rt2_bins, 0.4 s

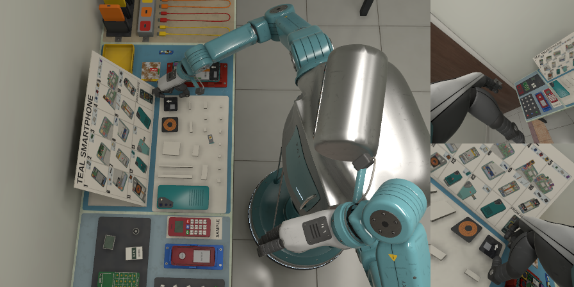R 424 -405 863, 2 12 -99, 97 -22 -1, 29, tips 16 16 107, 16 78 107, 6 44 75. L 256 198 1483, 0 0 -100, -100 0 0, 96, tips 15 12 123, 21 -106 124, 4 -106 125. Base. Camera 387 268 2296, -4 -32 -95, -97 24 -4

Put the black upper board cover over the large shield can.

0 135 131 118 128 128 129 177 128 128 128 128 128 128 128 128 128 128 128 128 128 128 128 0 128 128 128 128 128 128 128 128 128 128 128 128
